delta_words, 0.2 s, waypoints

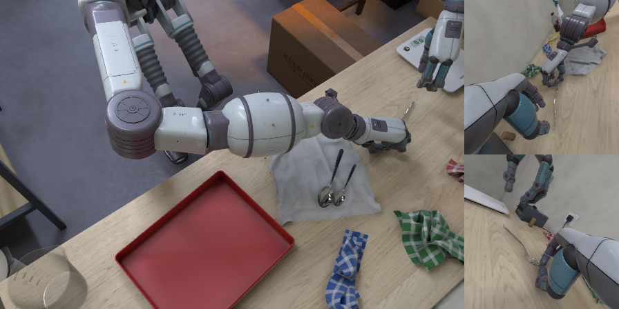R 418 931 554, 37 93 -2, 93 -37 -7, 0, tips 24 45 133, 28 67 135, 9 55 82. L 504 813 712, 1 100 -1, 16 1 99, 34, tips 21 -31 153, 29 -85 155, 6 -85 155. Base. Camera 1790, 0 87 50, 100 0 0

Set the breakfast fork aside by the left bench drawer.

R left 7 away 1 open 7t500492500i498511500m500500505 L right 0 close 1t500500500i500500500m500500500 B500500500
